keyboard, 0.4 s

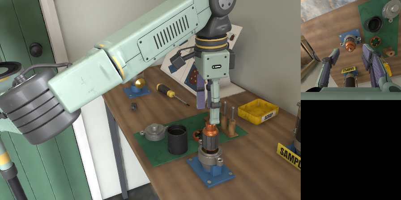R 112 314 529, 1 100 0, -7 0 100, 61. Base. Camera 497, -4 47 88, 100 9 0

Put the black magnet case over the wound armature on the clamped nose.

> a48 f6 w57 z11
